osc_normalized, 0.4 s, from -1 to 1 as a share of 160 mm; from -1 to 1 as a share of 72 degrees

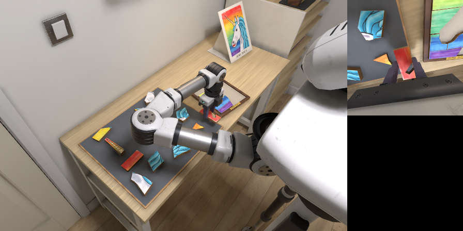R 555 -178 66, 0 0 -100, -2 -100 0, 37. Base. Camera 188 458 842, 45 -49 -74, -74 -67 0

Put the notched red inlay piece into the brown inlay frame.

[0.372, -0.289, 0.005, 0.004, 0.004, -0.380, 0.51, 0.000, 0.000, 0.000]
